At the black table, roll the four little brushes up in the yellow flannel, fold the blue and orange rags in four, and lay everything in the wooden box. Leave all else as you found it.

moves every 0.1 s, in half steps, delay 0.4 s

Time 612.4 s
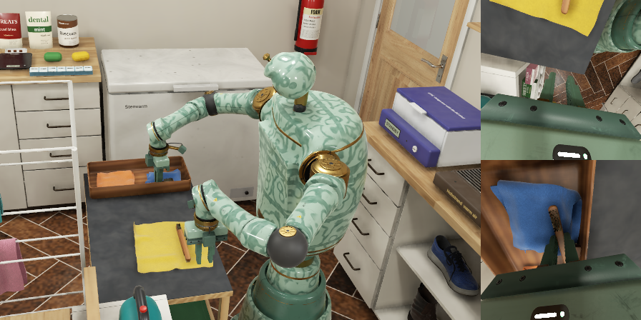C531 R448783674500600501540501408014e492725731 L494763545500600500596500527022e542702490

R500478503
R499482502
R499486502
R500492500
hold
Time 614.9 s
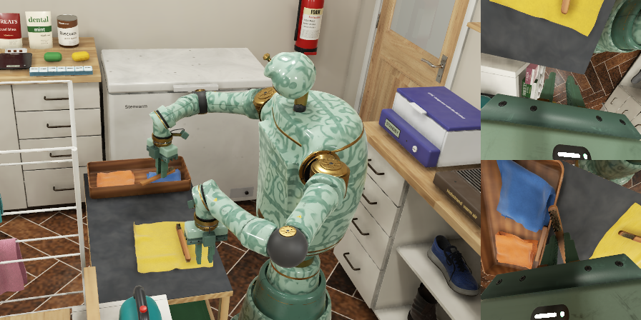C531 R453765656500600501574501433014e482721722 L495763545500600500596500527022e542702490

R516502443500470500500
R516502443500470500500
R517506441500470500500
R517508438499468502500
R517512438499468502500
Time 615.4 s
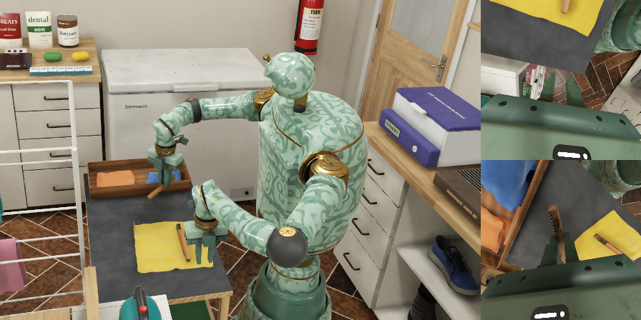C531 R457764640500600501590501457014e475725709 L494763545500600500596500527022e542702490

R518514437498468499500
R517514438498470499500
R515514444499472502500e505526445
R515516452499474502500e509528450
R513516458500478500500
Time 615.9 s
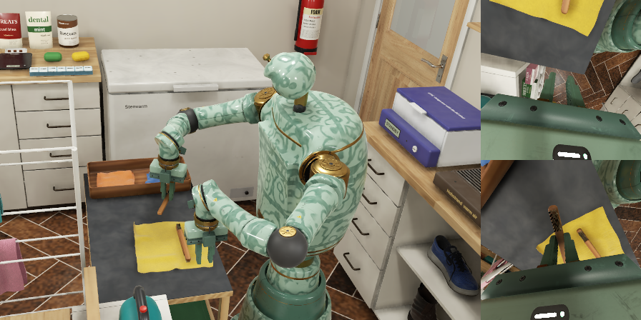C531 R461767624499600501599501485014e472728694 L495763545500600500596500527022e542702490

R511516464500482500500
R509516470499484502500
R510516473499484502500
R510518473500484500500
R507518476500486500500
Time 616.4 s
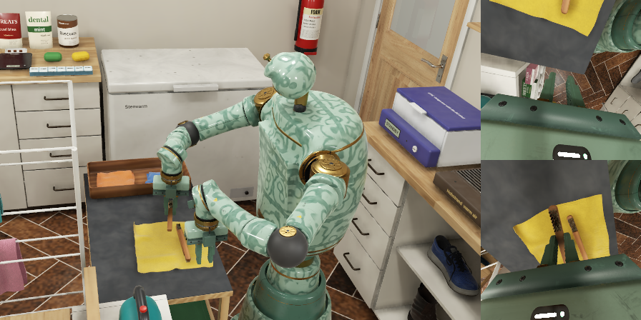C531 R465771610500600500600500509014e472734680 L495763545500600500596500527022e542702490

R507518480500488500500
R506518485500492500500
R505516489499496502500
R502514494499498502500
R501514498
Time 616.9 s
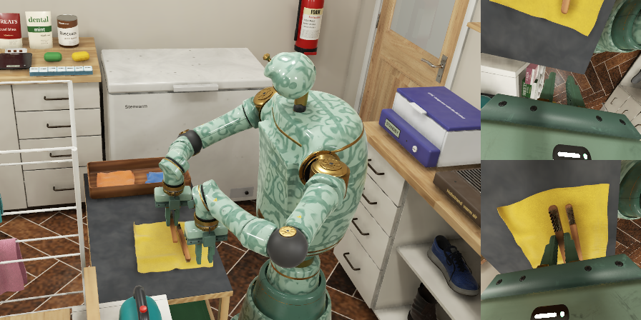C531 R467776603500600500597500523014e475739672 L495763545500600500596500527022e542702490

R500516500
R503516500e512518496
R503514500
R500514500
R500514500
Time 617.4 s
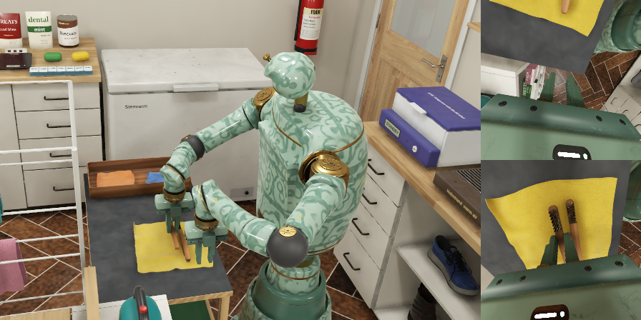C531 R467782601499600500597501526014e478743670 L495763545500600500596500527022e542702490

R503512500
R501508498
R500506500
hold
hold
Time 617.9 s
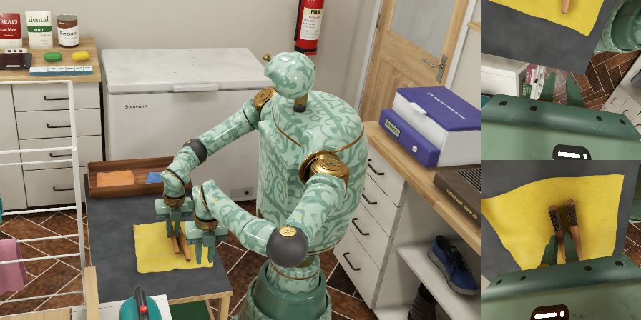C531 R468785600499600500597501526014e480746669 L495763545500600500596500527022e542702490

hold
R502500501500500500510
R500500500500500500504
hold
hold
hold
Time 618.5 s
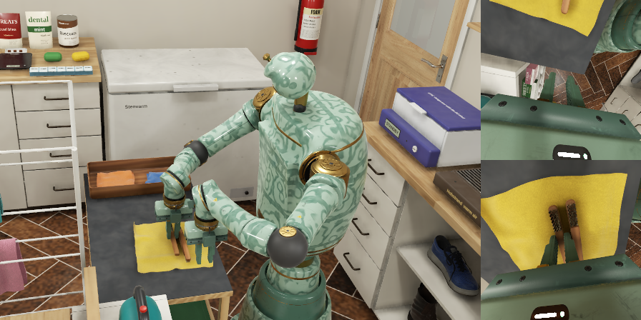C531 R468787600499600500597501526014e481747669 L495763545500600500596500527022e542702490

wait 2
R500498500
R500492500
R500484500
R500478503500502500500
R500472503500504500500
R499468504500504500500
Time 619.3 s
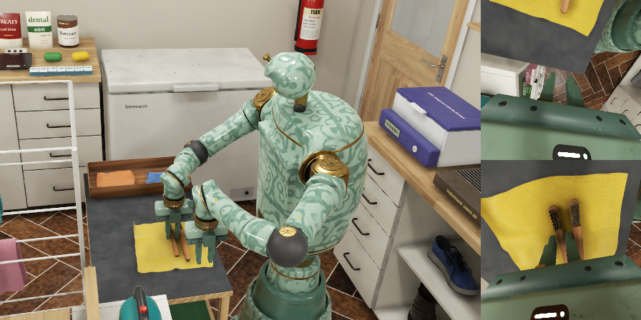C531 R467786600499600500597501526018e481747669 L495763545500600500596500527022e542702490

R498468506500504500500
R499470509500506500500
R495470514500510500500
R490472525501516498500
R485472538501522498500
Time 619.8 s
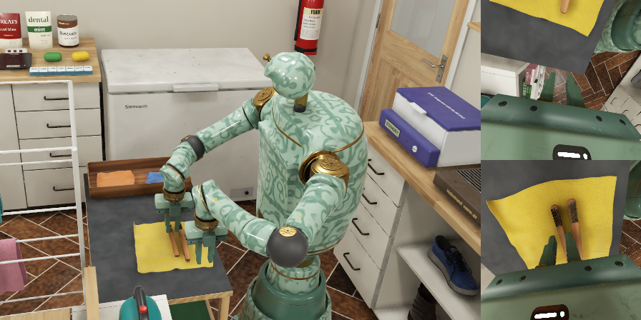C531 R467780601499600500597501524018e478743670 L495763545500600500596500527022e542702490

R480472549500528500500
R479474557500530500500
R476476561500534500500e494480557
R474478565500536500500
R474482565501536498500
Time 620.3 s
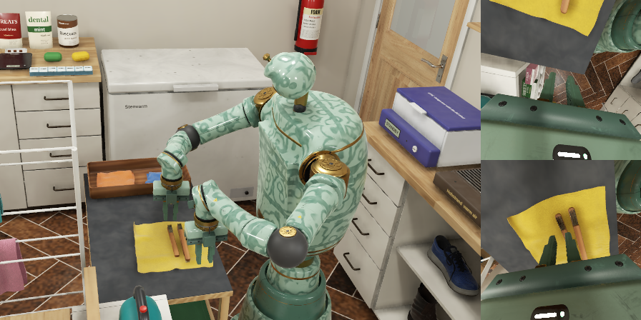C531 R464772607499600500600501509018e473736675 L495763545500600500596500527022e542702490

R474486560501534498500
R474492557500534500500
R474494557500534500500
R475496559500534500500
R474496557500534500500
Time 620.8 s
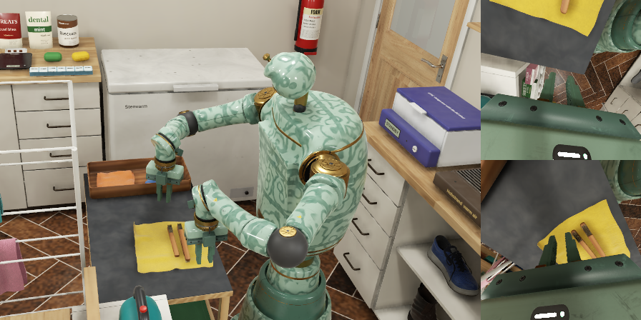C531 R458766624500600500597500477018e471729691 L495763545500600500596500527022e542702490

R473496559500534500500
R471496561500536500500
R474496557500534500500
R475498553502534501500
R475498549502532501500
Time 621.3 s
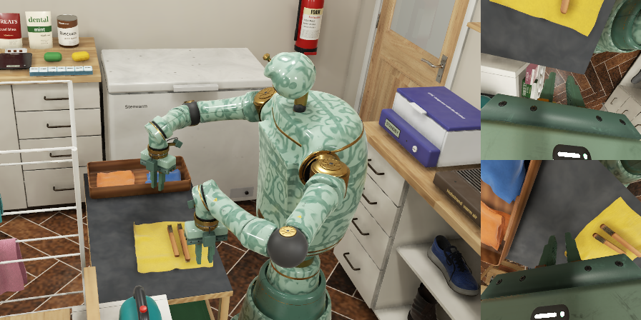C531 R450765641500600500583500445018e475725707 L495763545500600500596500527022e542702490

R479498544500530500500
R479500539500528500500
R483504534500528500500
R485508531500526500500e511506513
R485510528498526499500
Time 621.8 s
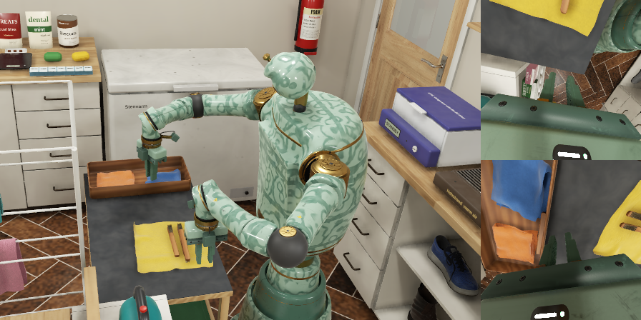C531 R443764654500600500565501424018e478722715 L495763545500600500596500528022e542702490

R486514527498524499500
R488518523498522499500
R489518519497518500500
R492516514497514500500
R496518509498510499500
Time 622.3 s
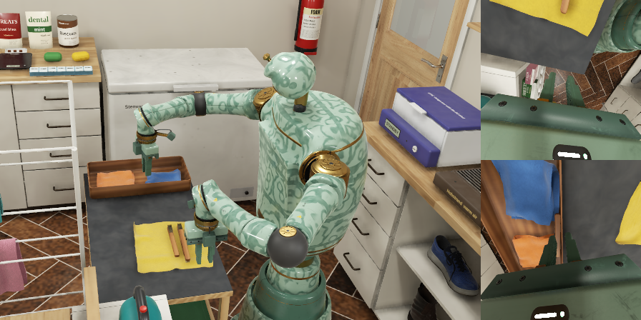C531 R439766663500600499543499410018e481722720 L495763545500600500596500527022e542702490

R498518503498506499500
R499518502497504500500
R500518503496504499500
R500518503
R499518502498502499500
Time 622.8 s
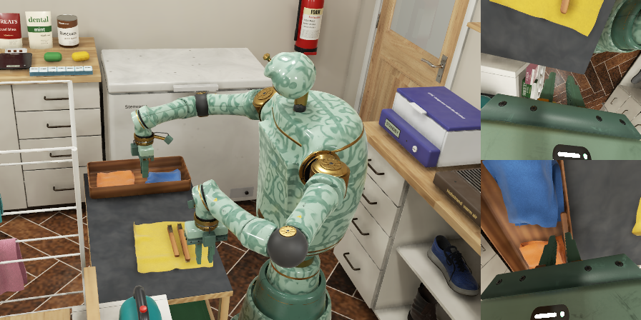C531 R436771667501600497530497405018e483724722 L495763545500600500596500527022e542702490

R500518500
R500512500497500500500
R502508501
hold
hold
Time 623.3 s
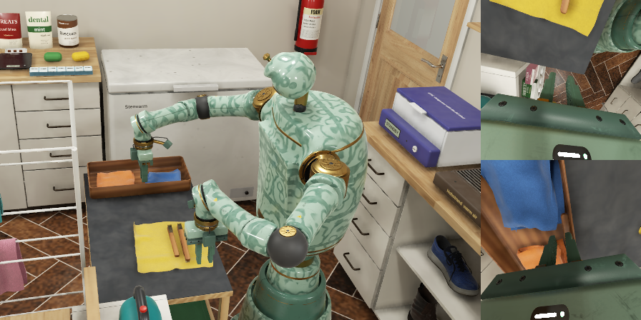C531 R436776667502600495528495404018e484726722 L495763545500600500596500527022e542702490

R500498500500502500500
hold
hold
R501504498
R501508498502500501500
R501510498
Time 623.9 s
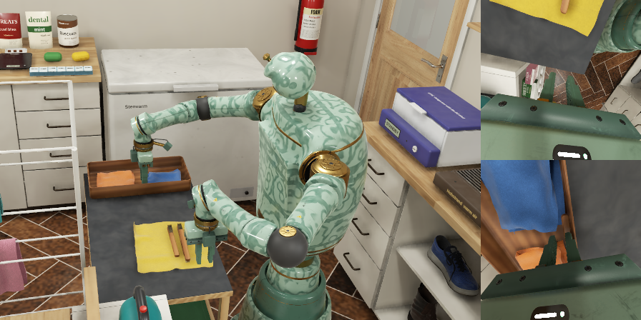C531 R436778667502600494527494404018e485728722 L495763545500600500596500527022e542702490

R503510500503500500500
R503510500
R500510500
R500508500
R501506498
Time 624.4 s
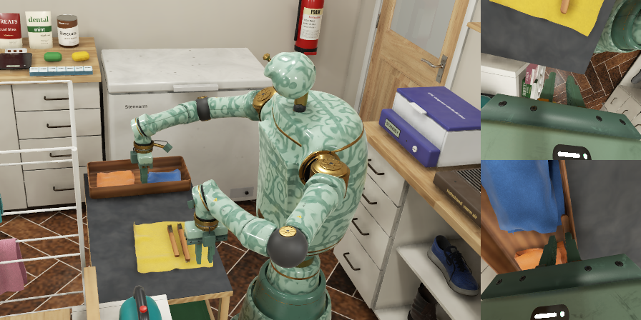C531 R436780667501600495527494404018e485728722 L495763545500600500596500527022e542702490

R501506498
hold
R502502501
hold
R502500501
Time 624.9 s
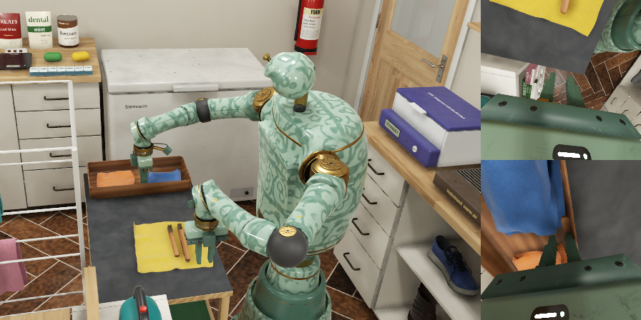C531 R436782667502600495527495404018e485729721 L495763545500600500596500527022e542702490

hold
hold
hold
hold
R500502500
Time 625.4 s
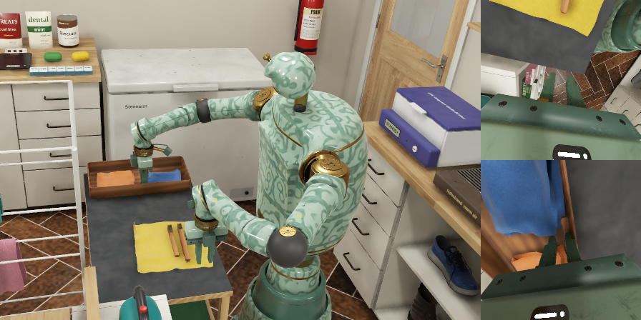C531 R436783667502600495527495404018e485730721 L495763545500600500596500528022e542702490

hold
R500502503
R498502506
R499502509
R497502510
R498504513
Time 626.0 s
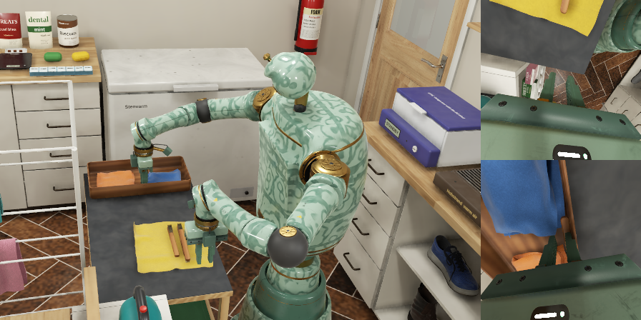C531 R436783667502600495527495404018e485730721 L495763545500600500596500527022e542702490

R497504515
R497506515502500501500
R496506512
R496508512
R496508509
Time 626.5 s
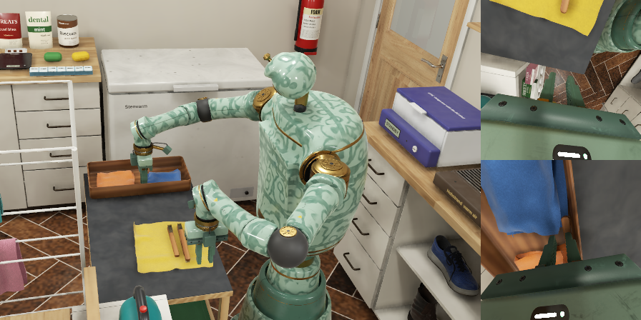C531 R436782669502600495527494404018e485729722 L495763545500600500596500528022e542702490

R498506506
hold
hold
hold
hold
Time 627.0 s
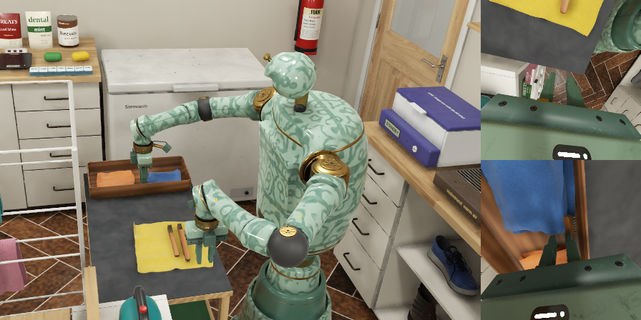C531 R435783671502600495527495404018e486729723 L495763545500600500596500527022e542702490

R500500500
R500500500500500500503
R500494500
R500488500497500500500
R498486499496500499500
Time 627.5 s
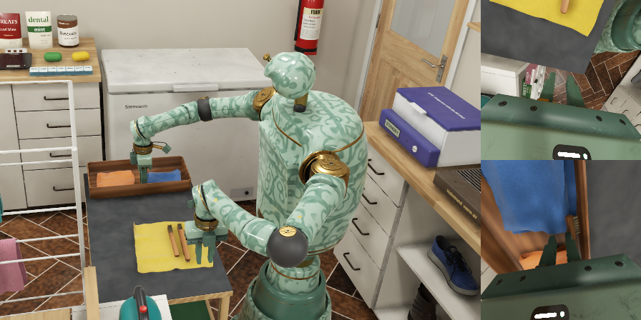C531 R435783671502600495527495404018e486729723 L495763545500600500596500527022e542702490

R498486499494500498500
R497490493492500497500
R496496488490500497500
R497498483488500496500
R498498482488500496500
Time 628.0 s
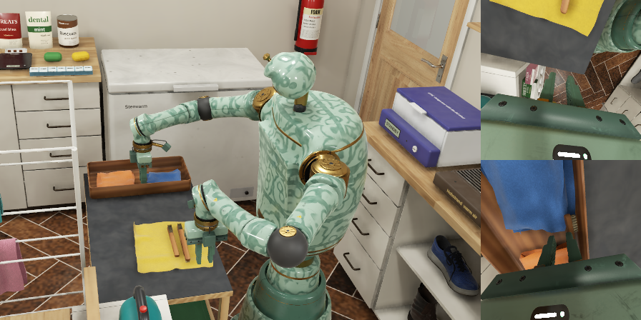C531 R434781671502600493527493404021e486728724 L495763545500600500596500527022e542702490

R497498483490500497500
R498498486491500499500
R499502492
R500506497
R501508498
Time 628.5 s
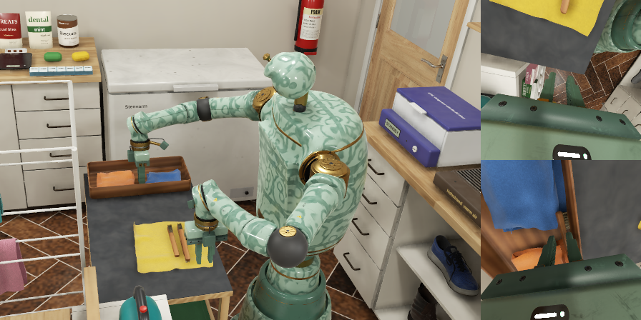C531 R433780667505598483527482405021e486729723 L495763545500600500596500527022e542702490

R501506498
R500504500
hold
hold
hold
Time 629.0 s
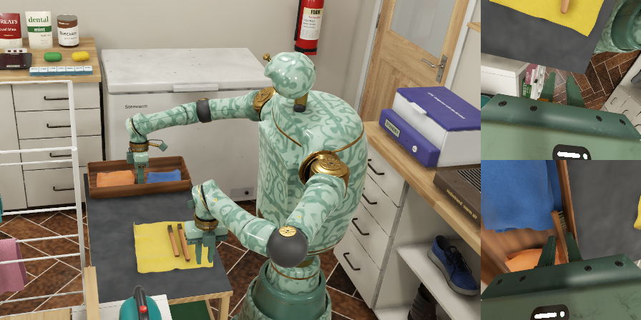C531 R433781666506598480527480406021e486730722 L495763545500600500596500527022e542702490

R500502500
R500504500
R500508500
R500508500
R500510500
R502508501
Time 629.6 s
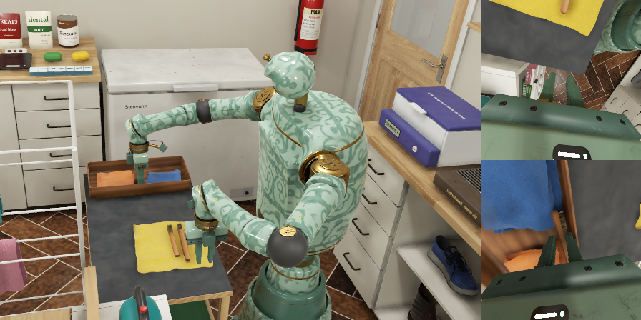C531 R433782666505598481527480406021e486731722 L495763545500600500596500527022e542702490

R502508501
R500506500
hold
hold
hold
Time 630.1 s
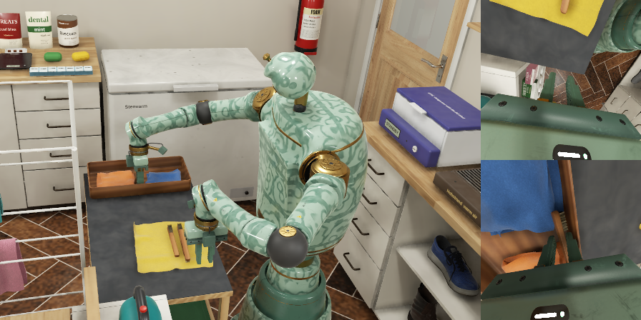C531 R433784666505598480527480406021e486732721 L494763545500600500596500527022e542702490

R502498501500500500479
R503498500
hold
hold
R500500500
hold
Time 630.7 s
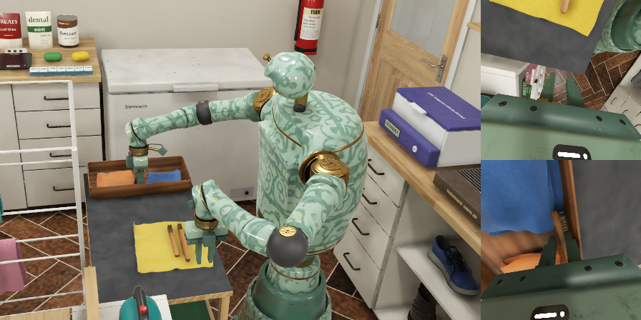C531 R433785666506598481527480406010e486732721 L495763545500600500596500527022e542702490

hold
R501498498
hold
hold
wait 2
R500494503
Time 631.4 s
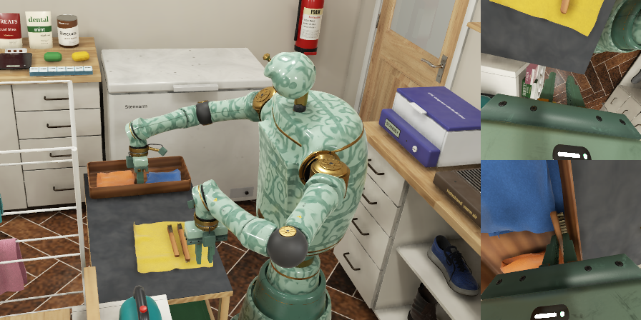C531 R433785665506598481527480406010e486732721 L495763545500600500596500527022e542702490

R500490503503500500500
R499486504506500502500
R499484504506500502500
R499482504506500502500
R499480504508500503500
R501478506509500501500
R500474507510500503500
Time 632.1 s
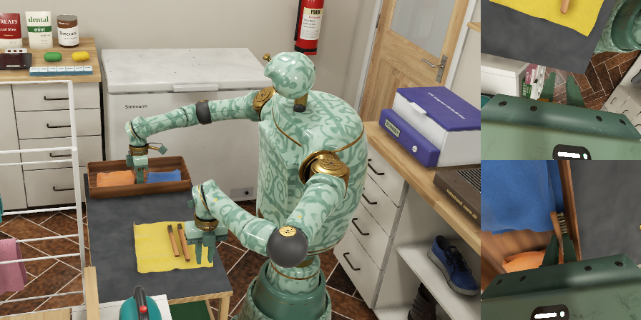C531 R433784666505598483527482405010e486731721 L495763545500600500596500527022e542702490

R501474506510500503500
R499474504510500503500
R499476504510500503500
R500478503510498503500
R500480503508498503500
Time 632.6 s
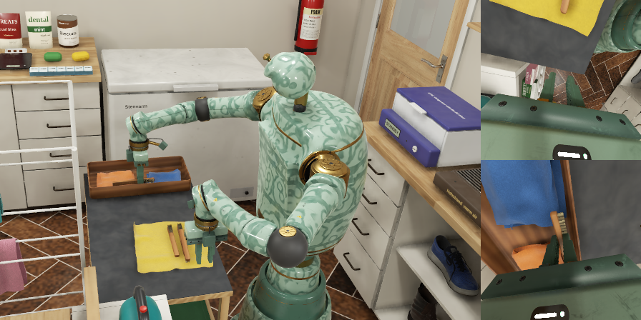C531 R432777668503600491527491404010e484727721 L494763545500600500596500527022e542702490

R502486504506500502500
R500492503
hold
hold
hold
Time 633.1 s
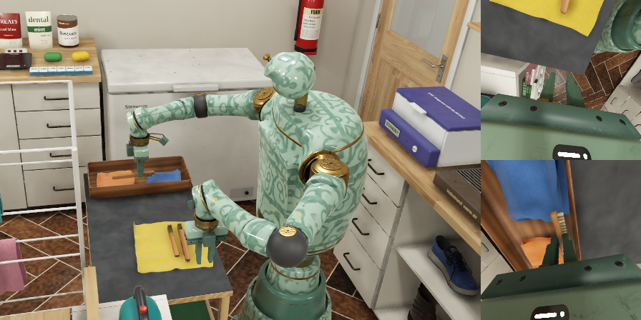C531 R432772669500600500528500404010e482724721 L495763545500600500596500527022e542702490

R504490498500502500500
R505480496500506500500
R506472495500508500500
R505470493500510500500
R506476492500510500500
R507480490500512500500
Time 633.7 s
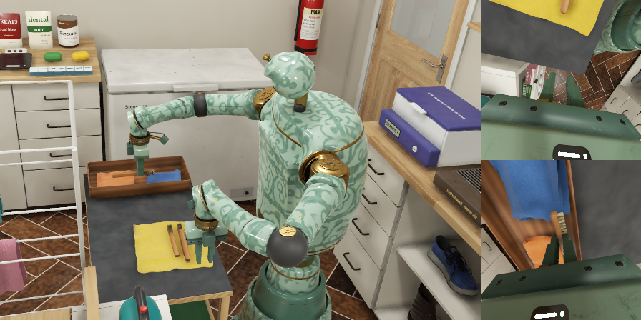C531 R432771669500600501527500404010e481723720 L494763545500600500596500527022e542702490

R510488485500514500500
R514494480500516500500
R518498471500520500500
R521496463500524500500
R524496456500528500500
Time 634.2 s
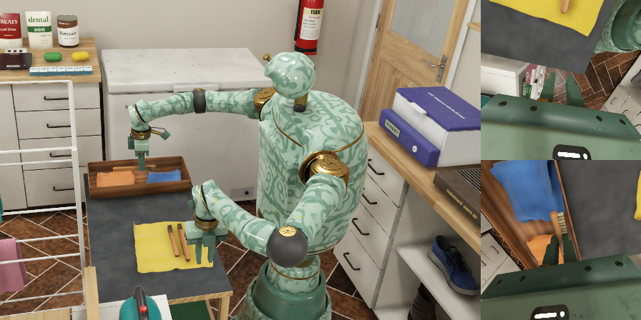C531 R434764667500600501518501402010e480720720 L494763545500600500596500527022e542702490

R528498451500530500500
R528498446500530500500
R529498445498530499500
R529496442497532500500
R530498440499532502500
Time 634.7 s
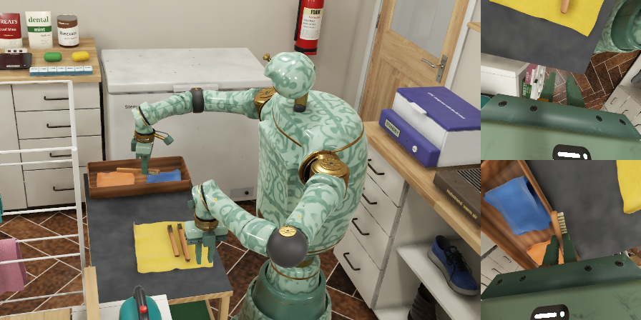C531 R439763658500600501497501400010e478718717 L495763545500600500596500527022e542702490

R529498442500532500500
R529500445500530500500
R528500446500528500500
R527500445498528499500
R526502443498530499500
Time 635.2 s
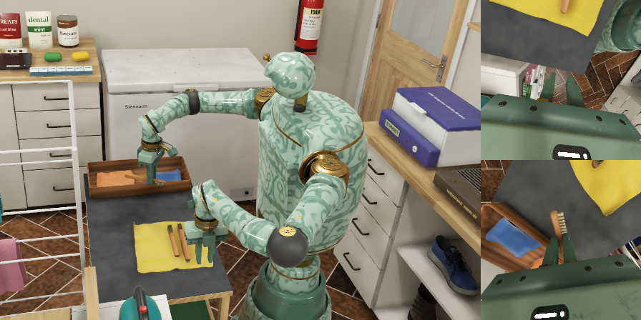C531 R446763643500600500469500405010e473716709 L495763545500600500596500527022e542702490

R529506442500530500500
R531506439499530502500
R530508438497528500500e491504447
R529510439498528499500e493506444
R527510441500528500500e495504442
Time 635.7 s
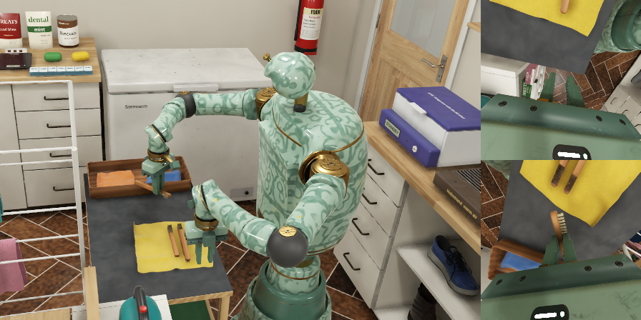C531 R454764626501600501441501419010e468714695 L495763545500600500596500527022e542702490

R527510441500528500500
R525512444500526500500
R523512447499522502500
R522512452499520502500
R520512455497520500500
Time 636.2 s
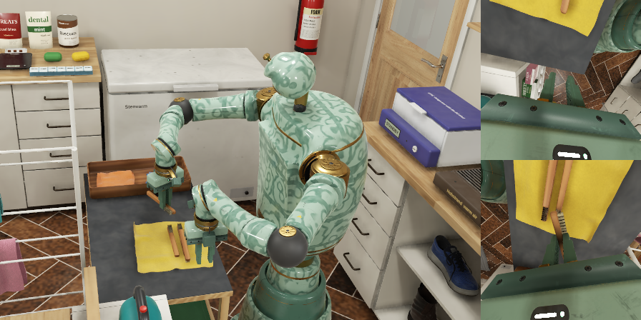C531 R461766611501600500424501435010e466715683 L494763545500600500596500527022e542702490

R520512455498520499500
R519514457500518500500
R516514457500518500500
R515516462499516502500
R514516466499514502500
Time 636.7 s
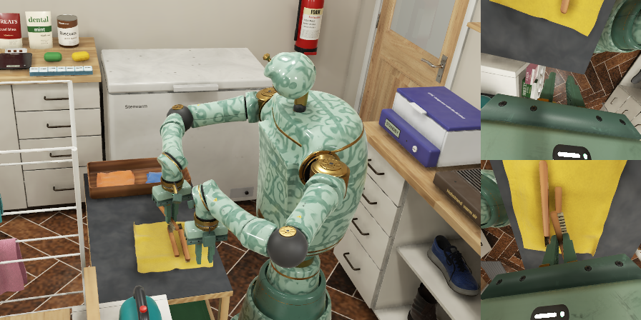C531 R467770597501600500412501453010e466715669 L495763545500600500596500527022e542702490

R513516472500512500500
R508514479498508499500
R505514486
R503514492500502500500
R503514495
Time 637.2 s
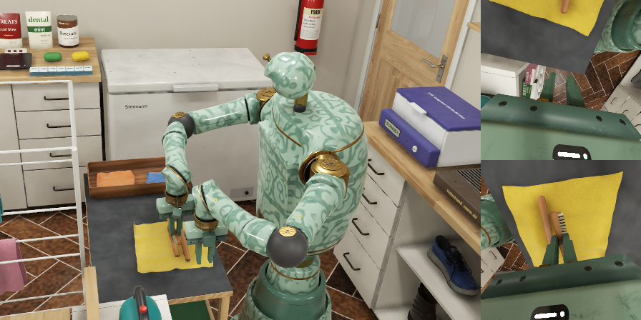C531 R471774586500600500405500468010e469716658 L495763545500600500596500527022e542702490

R505514493499502502500
R503514495
R502512497
R501508498
R501506498
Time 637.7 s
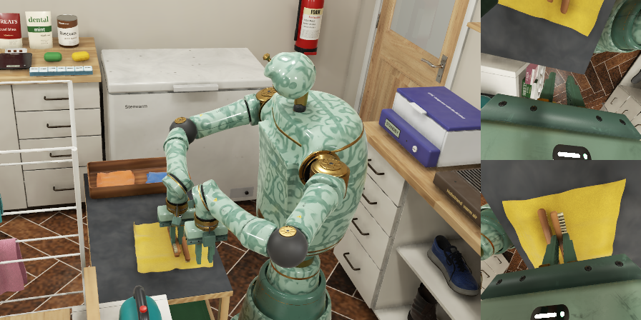C531 R472778583501600500404501472010e470719654 L495763545500600500596500527022e542702490

hold
hold
hold
R501500498500502500500
R502502497
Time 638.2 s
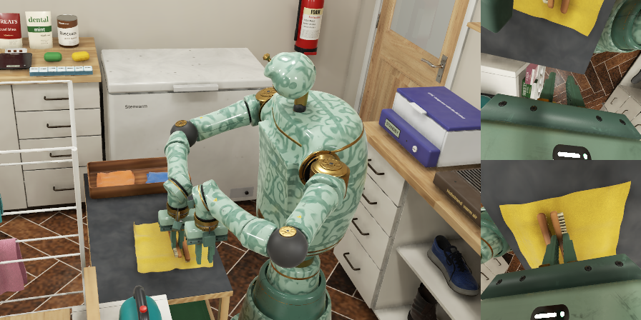C531 R473782582500600500404500473010e471721653 L495763545500600500596500527022e542702490

R503504495
R503504495
R502504497
R500506500
R502506501
R502504501
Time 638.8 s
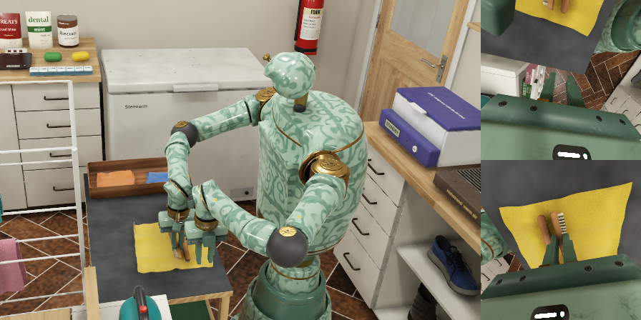C531 R473782581500600500404500474010e472721653 L495763545500600500596500527022e542702490

R502504501
hold
hold
R500500500
hold
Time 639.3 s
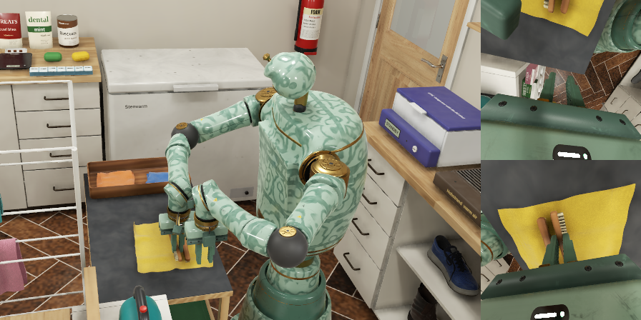C531 R473784580500600500404500474010e472722652 L495763545500600500596500527022e542702490

hold
hold
hold
R500500500
hold
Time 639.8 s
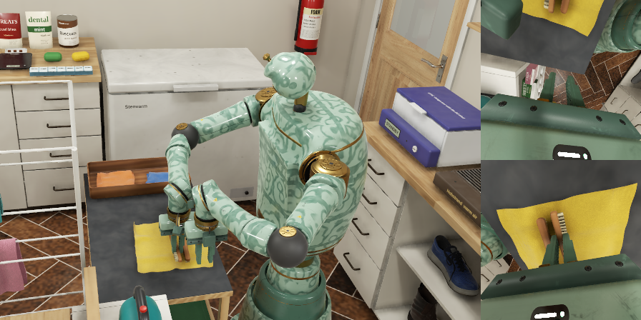C531 R473785580500600500404500474010e472723652 L495763545500600500596500527022e542702490

R500502500
hold
R502502501
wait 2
R500502500498502499510
R500502500498502499505
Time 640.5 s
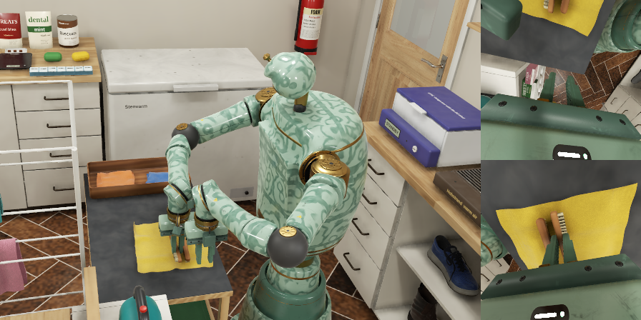C531 R473785580500600500404500474010e472723652 L495763545500600500596500527022e542702490

hold
hold
hold
hold
hold
R502498501
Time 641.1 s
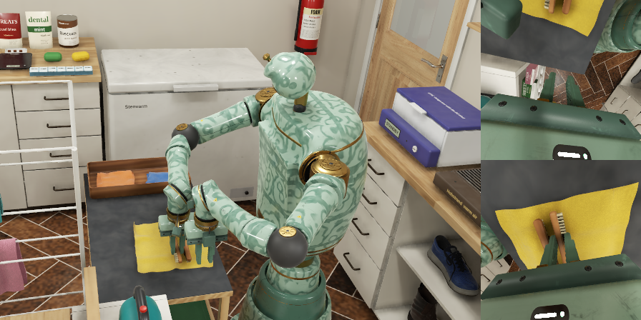C531 R473785580501600500403501474015e472723652 L495763545500600500596500527022e542702490

R502494501
R500490503
R499484504
R498478506
R500476507
R500478507
R500482507
R499490504
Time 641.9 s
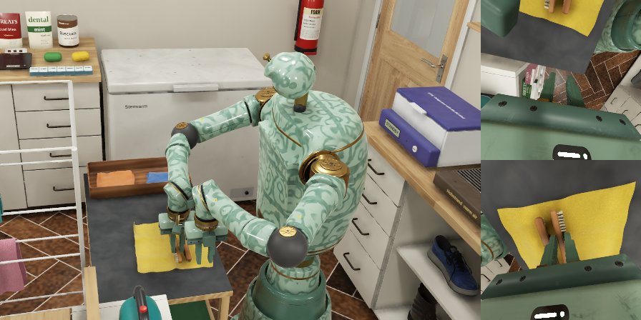C531 R473783581501600500403501474015e472722653 L495763545500600500596500527022e542702490

hold
R502498501
hold
R502498501500500500540
R501500508500500500540
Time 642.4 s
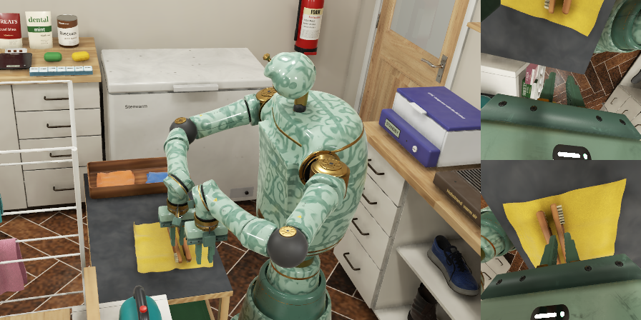C531 R473778582501600500403501474015e470719654 L495763545500600500596500527022e542702490

R501500516500500500536
R501500523
R503498527
R505498528
R503500527
